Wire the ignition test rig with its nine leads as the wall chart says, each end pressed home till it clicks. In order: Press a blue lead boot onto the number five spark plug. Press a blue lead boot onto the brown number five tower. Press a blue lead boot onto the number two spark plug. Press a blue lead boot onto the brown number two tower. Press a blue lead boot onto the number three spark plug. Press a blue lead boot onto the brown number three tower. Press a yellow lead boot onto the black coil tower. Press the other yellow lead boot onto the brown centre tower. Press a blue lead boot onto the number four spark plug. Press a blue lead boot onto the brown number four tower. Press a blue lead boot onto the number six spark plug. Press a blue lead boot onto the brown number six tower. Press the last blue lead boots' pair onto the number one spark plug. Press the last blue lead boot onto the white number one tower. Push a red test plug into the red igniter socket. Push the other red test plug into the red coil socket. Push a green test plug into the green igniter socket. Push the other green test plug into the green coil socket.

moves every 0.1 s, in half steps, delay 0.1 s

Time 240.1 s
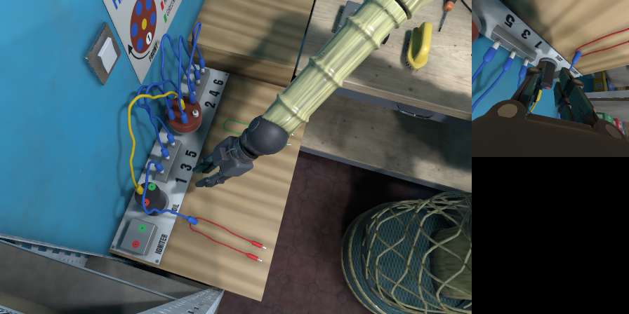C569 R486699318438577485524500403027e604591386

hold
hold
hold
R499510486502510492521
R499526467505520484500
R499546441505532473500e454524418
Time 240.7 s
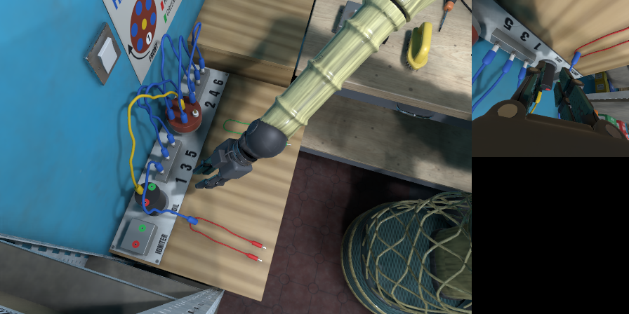C569 R486700316440579488519500402033e603592384

R500560423504544463500e440546398
R501566417502548459500e436564393
R502562419499546460500
R502550436496536467500
R502534454496526479500
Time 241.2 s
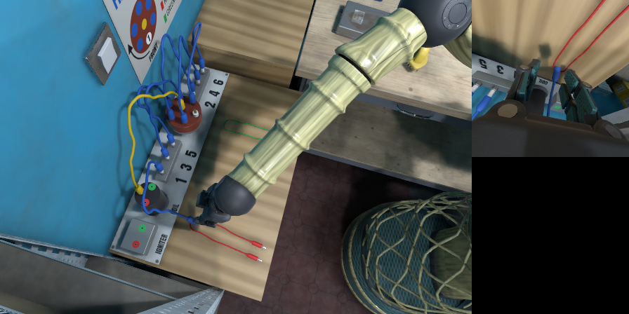C569 R485716297470595506480500402048e588604360

R501516475497514489500
hold
hold
R502500501
hold
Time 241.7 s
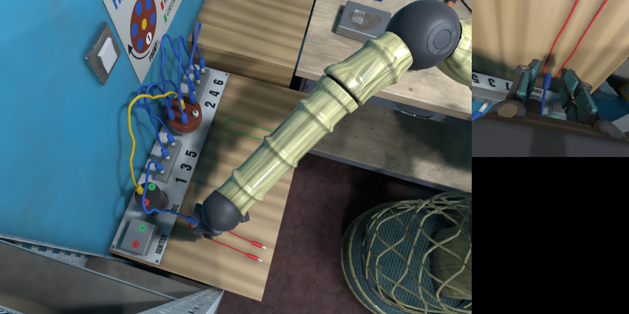C569 R485719292477597507472500404048e584611353

hold
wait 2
R492508502500500500484
R484520504
R474534505e485540493
R468540506e483550494
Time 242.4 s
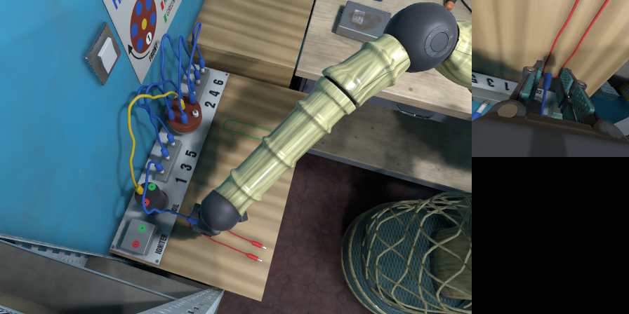C569 R483721293477597507472500404032e583613352

R473536507e486540492
R482526506
R492512502
R497504501
hold
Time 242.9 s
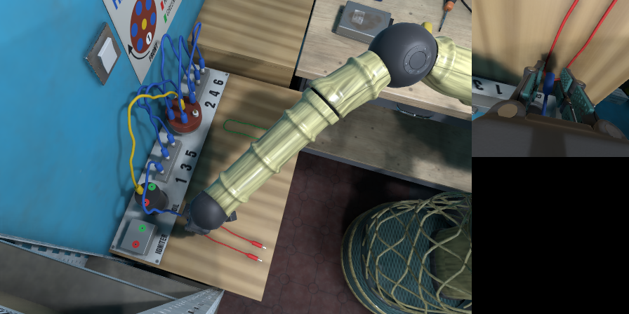C569 R478729294478597507472500404032e580622351

hold
hold
hold
R500500500500500500468
hold
hold
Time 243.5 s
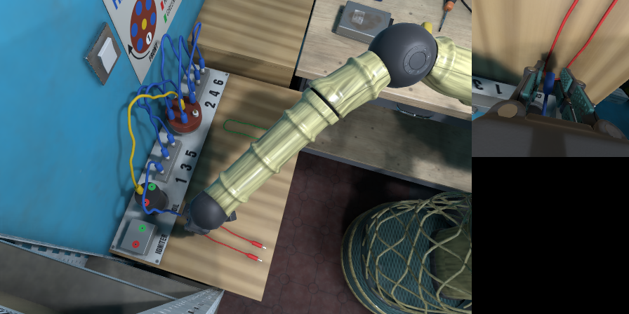C569 R477729294477597507472500404024e580622351

hold
R500496500
R501474503
R503452511
R513444543500500504500e521450543
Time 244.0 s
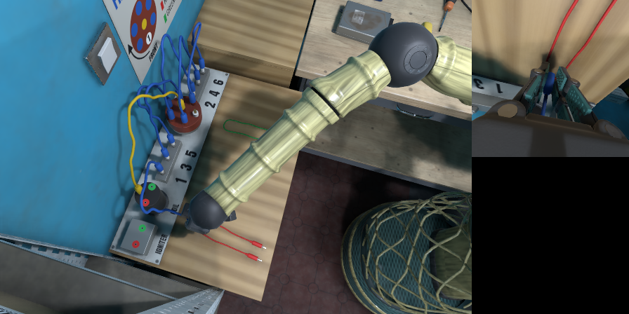C569 R477727295477597507472500404017e581620351

R524448580502500508500e533438574
R532454606503500511500e540432588
R535456612503500511500e548432587
R535458612503500511500e551438582
R532458613505500510500e554442580
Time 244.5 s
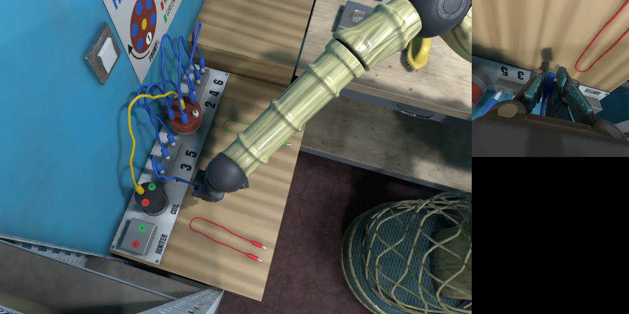C569 R484714315469595508472499404017e591604369

R534458614505502510500e557448576
R534460614504502512500e559452576
R534460614504500512500e564456576
R531458610504500512500e564460572
R514462600503500514500
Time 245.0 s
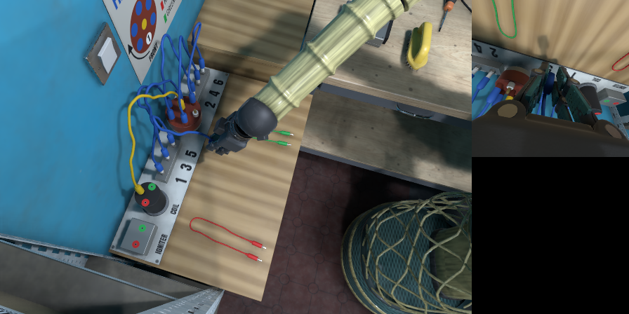C569 R494703346458590512472500404017e607590390

R492468586506500518500
R454478564507502523500e510492503
R424484540508502526500e484506483
R420498524506500520500e470520477
R433508518503500514500e470524480
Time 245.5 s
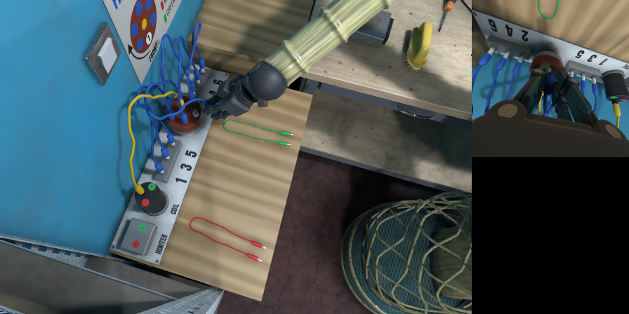C569 R488696366444581516472500404017e614586397

R462510509e479520488
Re491508495
hold
hold
hold
